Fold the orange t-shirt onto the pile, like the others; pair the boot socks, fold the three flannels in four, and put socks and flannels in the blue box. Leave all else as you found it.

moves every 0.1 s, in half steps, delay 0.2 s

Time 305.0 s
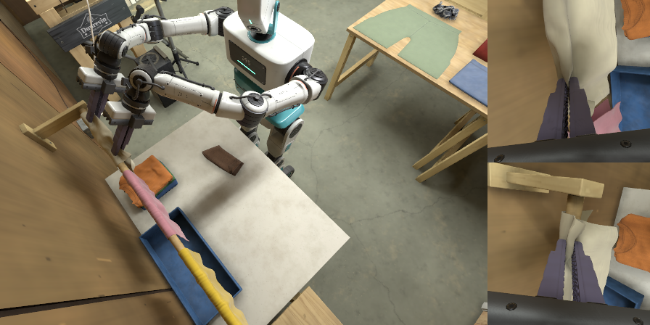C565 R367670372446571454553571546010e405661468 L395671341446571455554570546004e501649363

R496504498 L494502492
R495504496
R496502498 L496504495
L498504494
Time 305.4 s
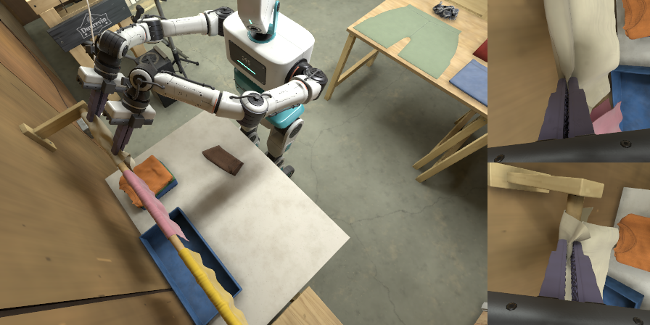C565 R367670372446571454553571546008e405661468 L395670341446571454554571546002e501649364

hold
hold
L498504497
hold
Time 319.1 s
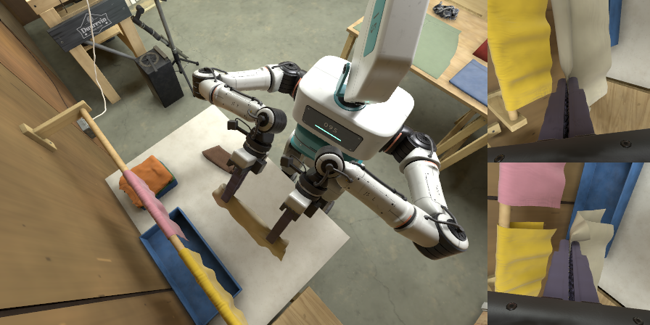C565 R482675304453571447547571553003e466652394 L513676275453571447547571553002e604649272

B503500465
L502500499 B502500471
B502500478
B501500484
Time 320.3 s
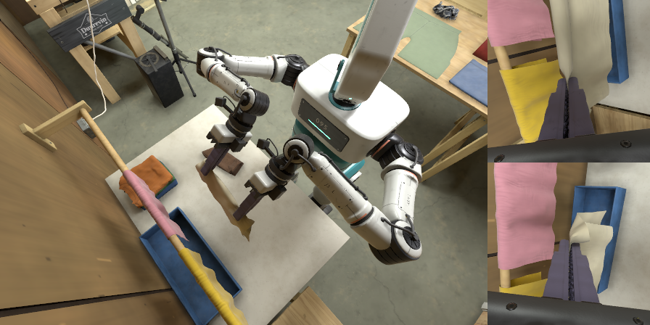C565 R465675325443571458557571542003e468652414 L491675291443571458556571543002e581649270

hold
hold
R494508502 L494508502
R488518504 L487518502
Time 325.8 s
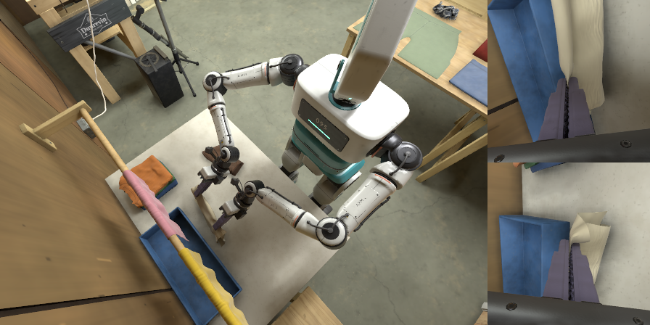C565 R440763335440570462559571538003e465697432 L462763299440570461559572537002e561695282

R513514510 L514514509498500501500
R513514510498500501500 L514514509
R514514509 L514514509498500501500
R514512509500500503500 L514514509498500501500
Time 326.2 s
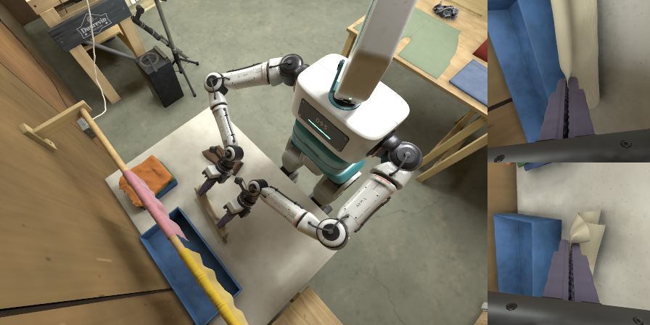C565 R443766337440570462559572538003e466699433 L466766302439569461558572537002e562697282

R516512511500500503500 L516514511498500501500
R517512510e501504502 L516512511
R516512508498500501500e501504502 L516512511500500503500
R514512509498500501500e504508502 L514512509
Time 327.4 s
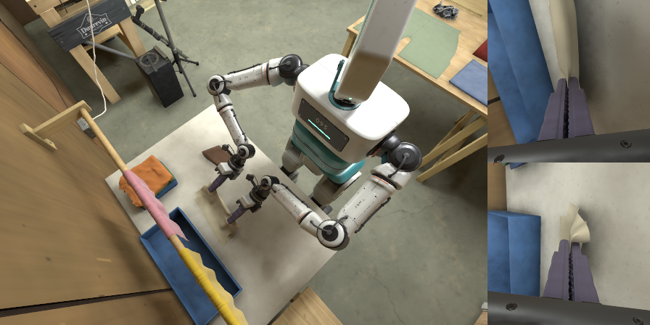C565 R453774344437566460555575536003e468705436 L476775308437566459555575535002e565703282

R513510510 L516510511498500501500
R514510509500500503500 L514510509497500502500
R514510509 L514510509
R514510509498500501500 L514510509
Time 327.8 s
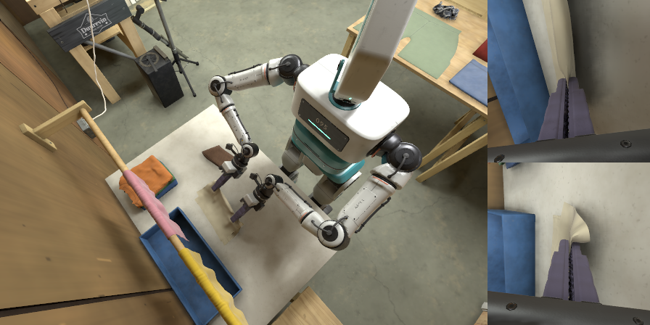C565 R456776346436565459555576535003e469707437 L479776310436565459554576535002e566706283

R514510509498500501500 L514510509498500501500
R514510509 L514510509
R514508509498500501500 L514508509500500503500
R513506508 L513508508500500503500
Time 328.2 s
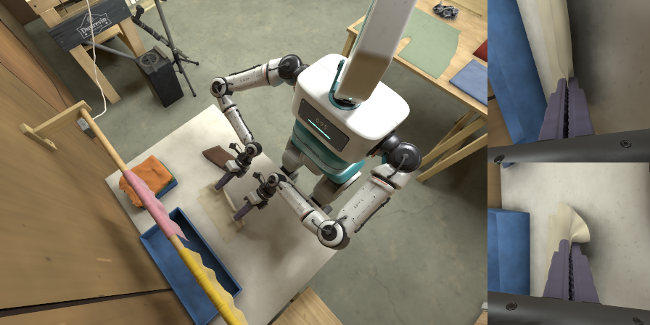C565 R460779348435563458553577535003e471709438 L483779312435563458553578534002e566708283

R510506507500502503500 L512506506
R508504504 L509504506
R505504504 L505504504
hold
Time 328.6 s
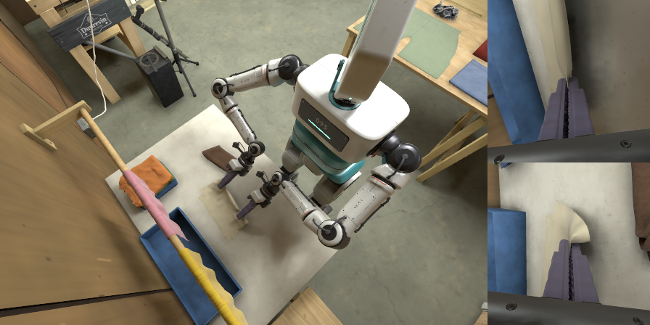C565 R463780350434563458553578534003e472711438 L486780314434562457552579533002e567710284

L500500500498500501500
hold
hold
R500500500500500500514 L500500500500500500514
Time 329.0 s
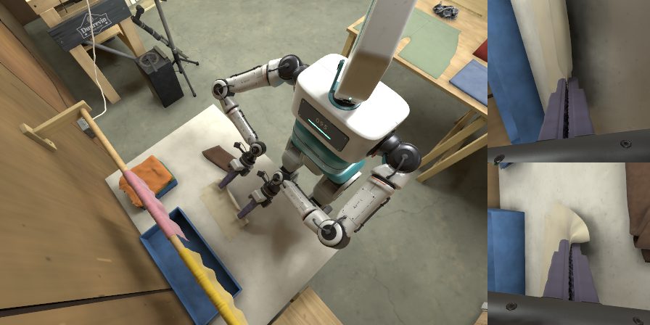C565 R464781350434562458552578534003e472712438 L486781314434562457552579533002e567711284

hold
hold
hold
hold
hold
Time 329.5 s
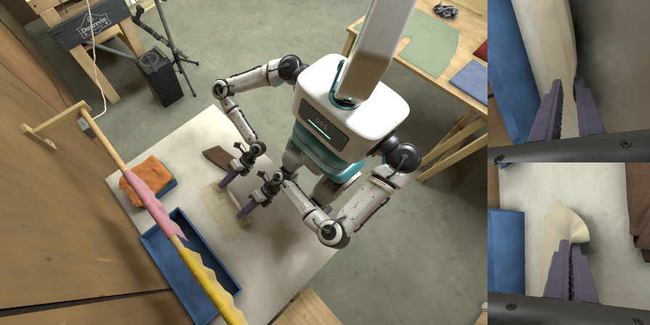C565 R464781350434562458552578534003e472712438 L487781314434561457552579533016e567711284

hold
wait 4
R503500500 L501500502
R505500504 L505500504
R510498507 L510500507e497496500
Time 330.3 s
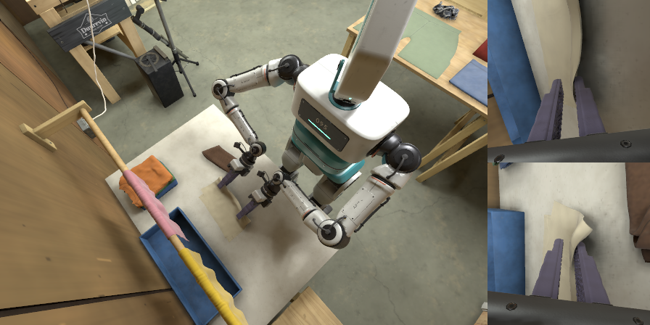C565 R464781350434562458552578534017e472712438 L487781314434561457552579533016e567711284

R514498509 L514500509
R518500511 L518498511
R524500515 L524498515
R525498516e501502504 L526498515
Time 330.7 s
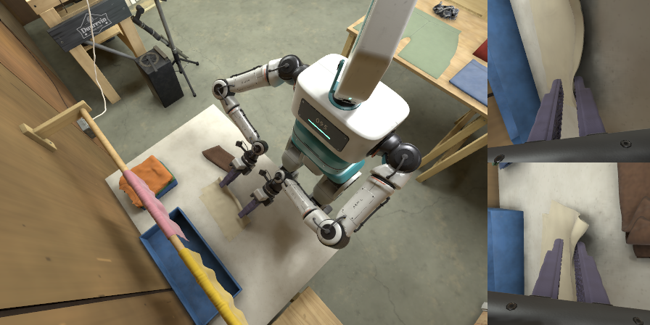C565 R466780352434562458552578534017e472712439 L489781316434561457552579533016e567711284

R525498516e501502502 L525498516
R524496515 L522498513
R524498515 L522498513
R518498511 L518498511
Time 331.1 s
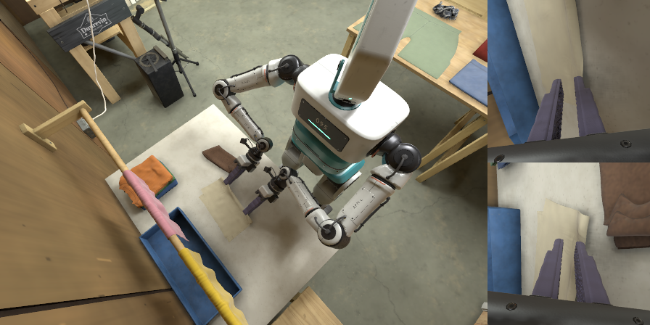C565 R472780356434562458552578534017e473713440 L494780320434561457552579533016e568712284

R512500509 L514500509
L506500505
R503500500
hold
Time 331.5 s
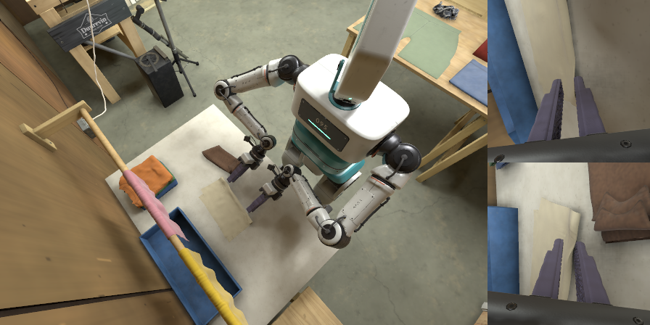C565 R475780358434562458552578534017e474714441 L498780322434561457552579533016e569713285

hold
R492494499502500496500
R482486496503500490504
R468476491508500481500
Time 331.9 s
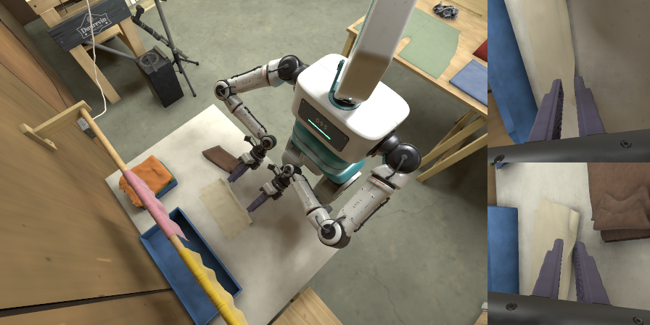C565 R475780358434562458552578534017e474715441 L498780322434561457552579533016e568713285

R458470487512498473507
R455468486512498469500
R454474489512500469510
R454482489515500469500
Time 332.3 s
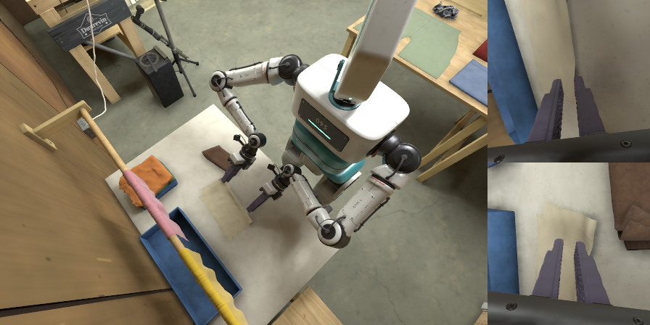C565 R469775356443573462562569538017e470706444 L498780322434561457552579533016e568713285

R457488489515500469500
R458494491515500469500e488464484
R460500493516502471500e488470474
R458506494518502474500
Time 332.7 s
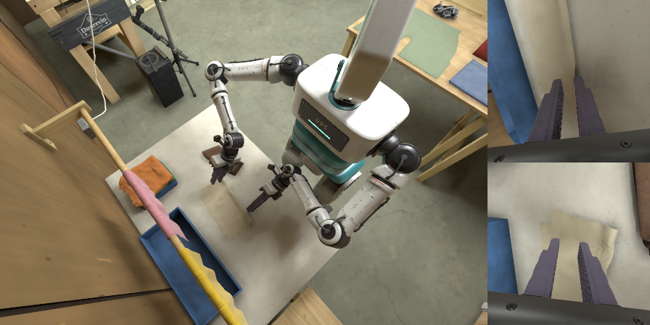C565 R458770353464589471577546545027e467695445 L498780322434561457552579533016e568713285

R458514494521500474500
R458522494521500474500
R461526494521502474500
R468530497521502474500
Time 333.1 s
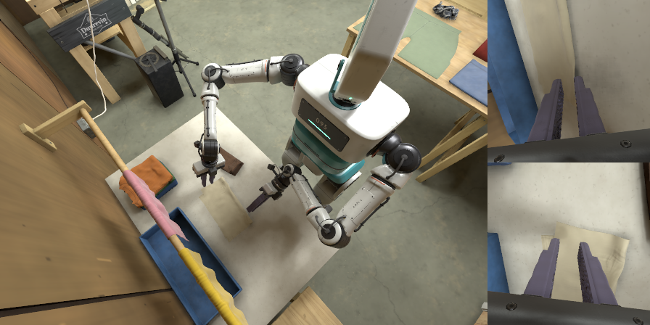C565 R448772352483597485584522549027e464691437 L498780322434561457552579533016e568713285

R474534495520502477500
R484540495514500485500
R492542496505500494500
R494536499
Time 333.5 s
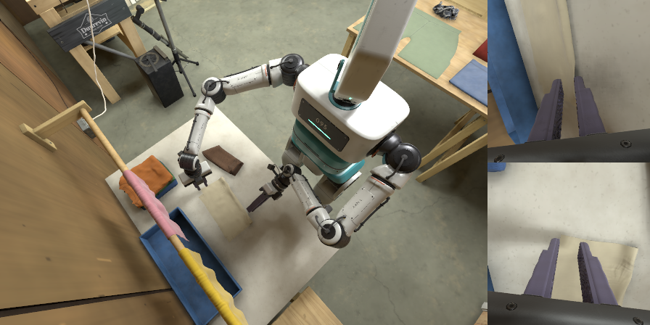C565 R442778350500600499587501550027e465693421 L498780322434561457552579533016e568713285

R496526501
hold
hold
hold
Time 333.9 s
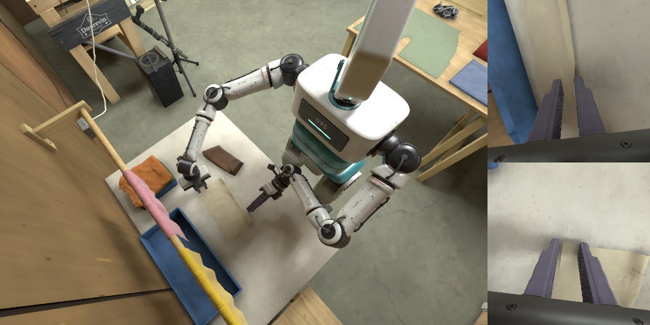C565 R441786350503600501586497550027e467697416 L498780322434561457552579533016e568713285

R500500500
R500504500
R500506500
R500508500
R500508500
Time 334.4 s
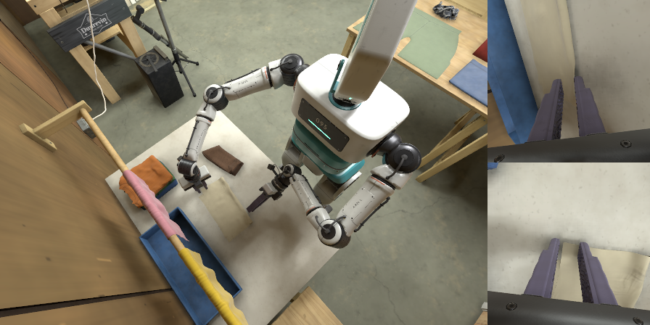C565 R441787350503600501587497550027e467698416 L498780322434561457552579533016e568713285

R500508500
R500510500
hold
hold
hold
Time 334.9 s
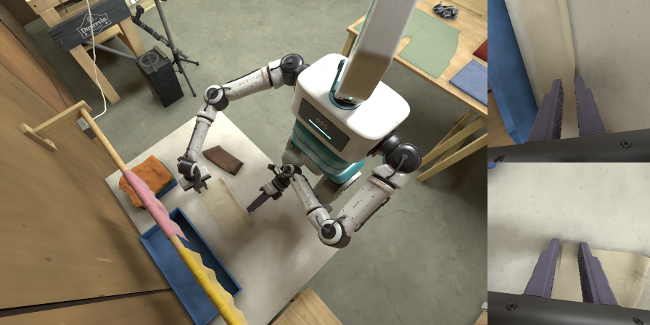C565 R441787350503600501587497550027e467698415 L498780322434561457552579533016e568713285

R501508502500500500497
R502508503
R504508502501500502492
R505508504
R506508505502500499488
R504508505
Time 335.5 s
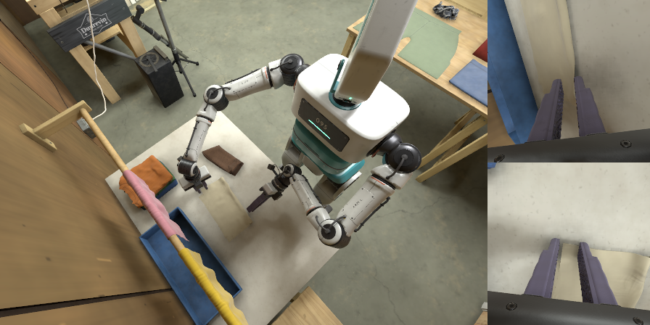C565 R441787350503600501587497550026e467698416 L498780322434561457552579533016e568713285

R504508505500500500495
R506508505
R504508505501500502497
R504508505
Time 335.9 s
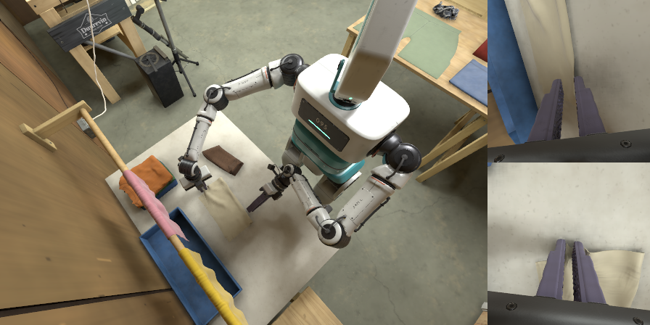C565 R442787350503600501587497550010e467698416 L498780322434561457552579533016e568713285

R504508505502500499495
R506508505502500499500
hold
hold
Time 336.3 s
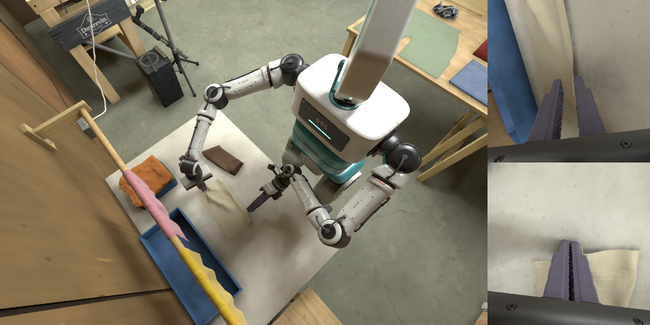C565 R443787351503600501587497550002e467698417 L498780322434561457552579533016e568713285

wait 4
R501502502
R502502503
R501498502
R499492498
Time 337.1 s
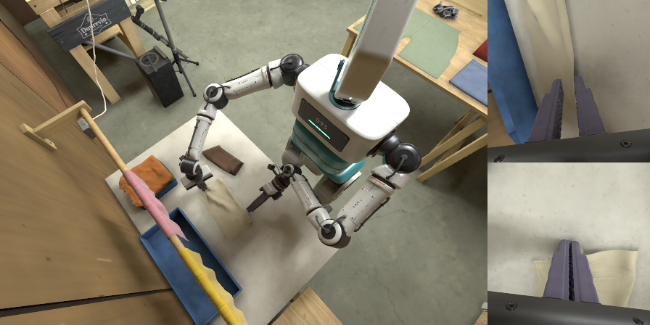C565 R443787351503600501587497550002e466698417 L498780322434561457552579533016e568713285

R496488495
R497488492500498500500
R496490491500496500500
R496490488500494500500
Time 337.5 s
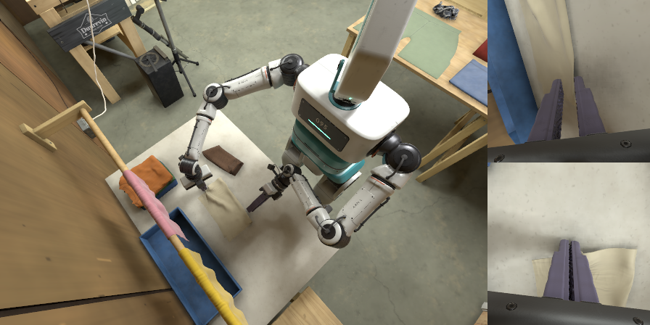C565 R443785351503600502587496550002e466697417 L498780322434561457552579533016e568713285

R495492486500492500500
R495494486500494500500
R496498485498494501500
R496500485498494501500
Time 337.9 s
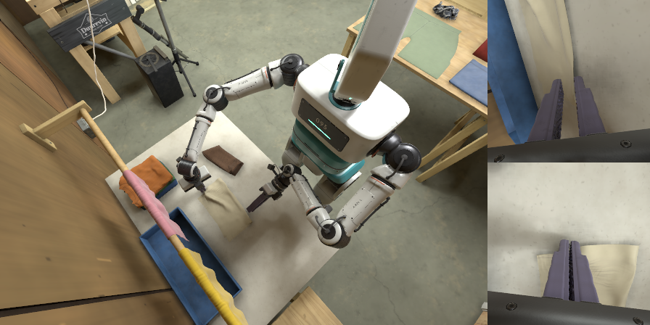C565 R442783348503600502584496554002e467697414 L498780322434561457552579533016e568713285

R498500487500494500500
R498500487500494500500
R499502486
R499504488500496500500
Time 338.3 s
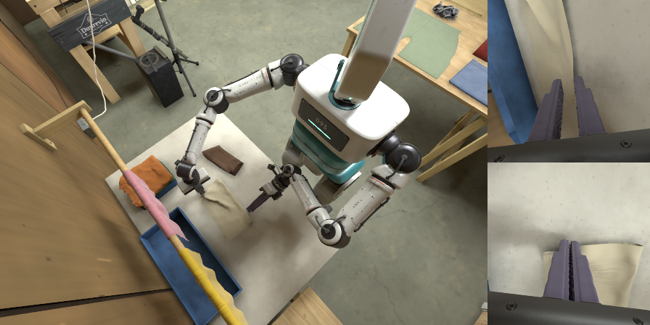C565 R441783345503600502582496558002e467697411 L498780322434561457552579533016e568713285

R500504493
R499502496
hold
hold
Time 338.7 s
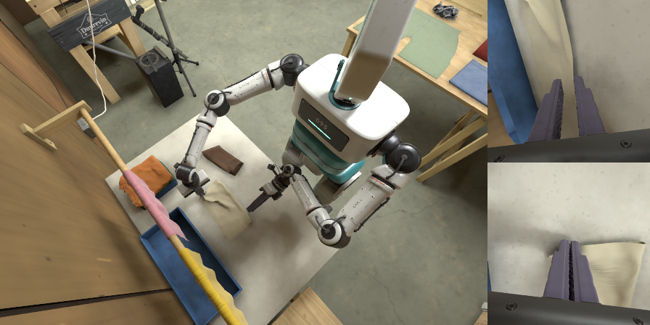C565 R441784343503600502580496560002e468697408 L498780322434561457552579533016e568713285

hold
R498500501
R497500502
R494498505500502500500
R492498509500504500500
R490498510500504500500
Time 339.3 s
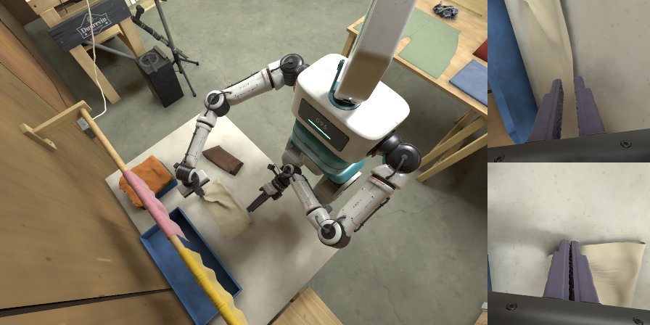C565 R441784343503600502580496560002e468697408 L498780322434561457552579533016e568713285

R492498509500504500500
R492498509
R492498506500502500500
R495500504500502500500
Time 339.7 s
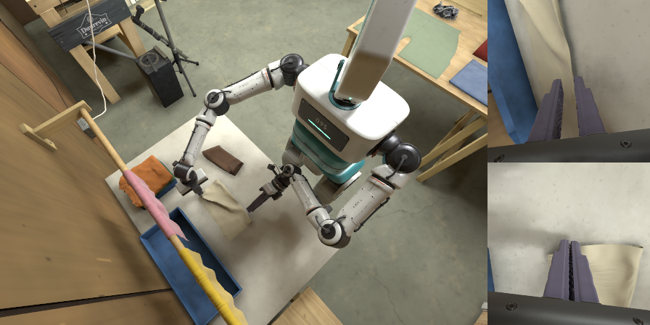C565 R439783344503600502582496558002e468697409 L498780322434561457552579533016e568713285

R497500502500502500510
R496500501500502500508
R493500498500500500518
R494500495
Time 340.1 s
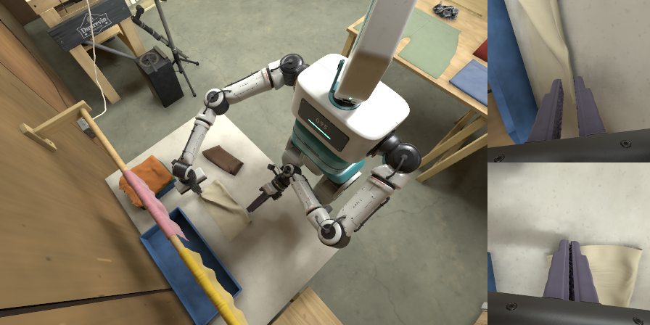C565 R438783346503600502583496556002e468697410 L498780322434561457552579533016e568713285

R492500493500500500528
R490500493
R490500493501500502508
R494498495
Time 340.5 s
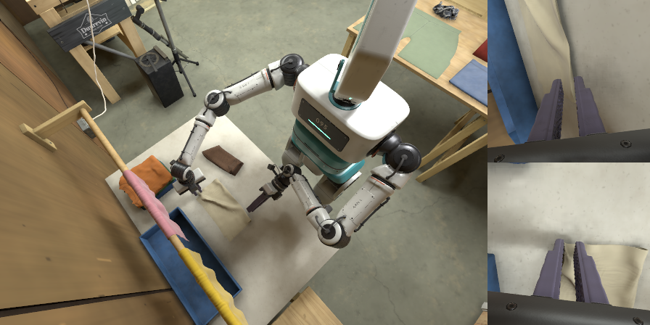C565 R436783345504600502583496556015e468697408 L498780322434561457552579533016e568713285

R495496496
hold
hold
R500500500
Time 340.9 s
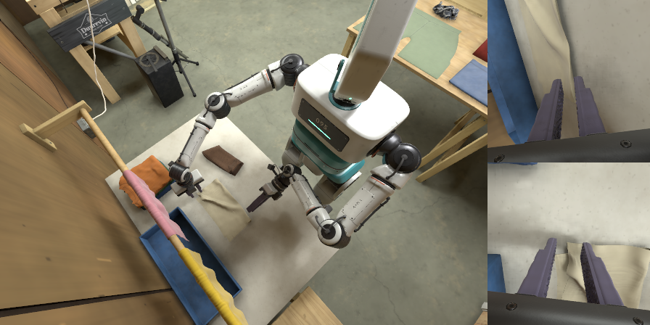C565 R434783344503600502583496556034e469697405 L498780322434561457552579533016e568713285

hold
R500498500
R503488498 L502492496
R511476494500500500503 L507482490500500500507
R519466488498504501500 L513464480
R527464482497512500500 L518450474500500500513
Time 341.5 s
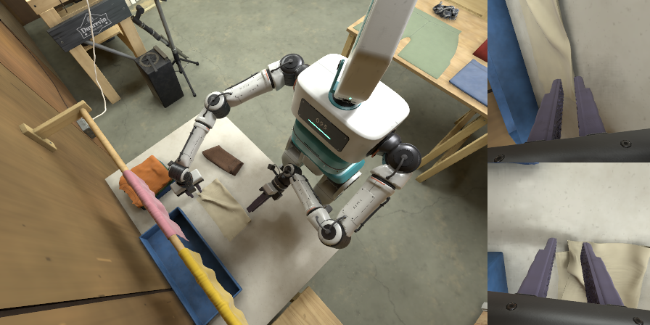C565 R435781343503600502583497556034e469696405 L498779321434561457552579533016e569713284

R530474480497522500500 L520446470
R532490479497530502500e496492505 L521448467500500500515
R532498479497534502500e499496508 L521450464500498500500
R532498479496536501500e499500506 L521452464
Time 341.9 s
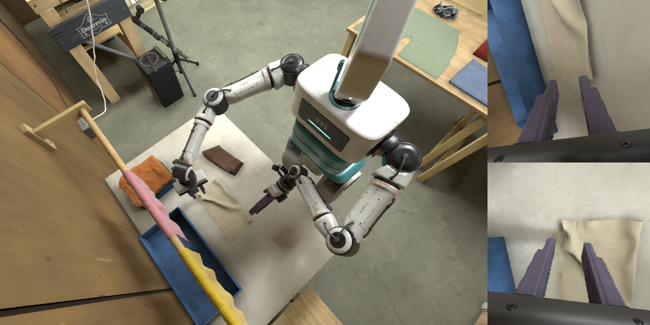C565 R441775339502600500589498545037e467694408 L502768316434561457552579533032e572708278

R532498479496536501500e500502503 L520452463500496500500
R533498478494534502500e500504503 L521454462500496497504
R533498478495534504500e500502497 L523454460500496497500
R533500478497534502503 L522454459500496500500
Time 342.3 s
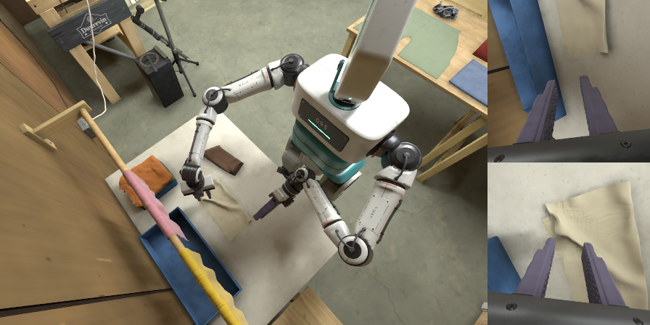C565 R447774335500600496598501520037e467693409 L507757308435562456551579534036e579700270

R534500475496534501500 L521456457500496500500e538462474
R534500475496536501500 L521458457500496500504e541460475
R532498476494536502500 L521458457500496500500
R534498475494534502500 L521458454500496500500
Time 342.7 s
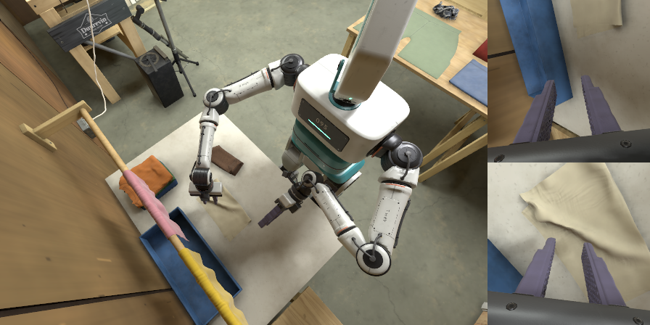C565 R455774329496600493600503494040e467694408 L512747299436562455551578536040e587692264

R534498472497534502500 L520458453502496499500
R533500471497536502500 L521458452500496497503
R533500471494536502500 L521460452
R533500471494534502500 L520462450500496500500
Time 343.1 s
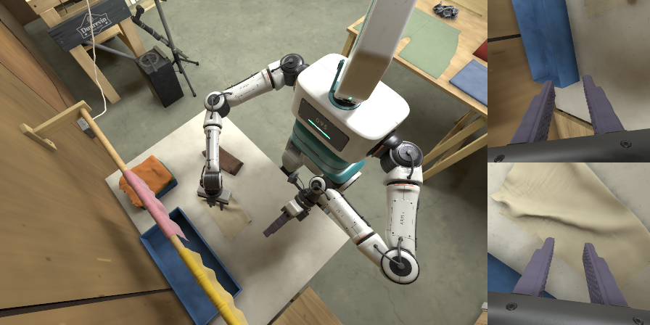C565 R462774324492599492595505468040e469695404 L516738289438563454551577538043e598684259

R533500471497534502500 L522462449
R533500468497536502500 L522462449500496500504
R534500465494536502500e517500465 L522464446
R533500463494532502503 L521466444502496499500
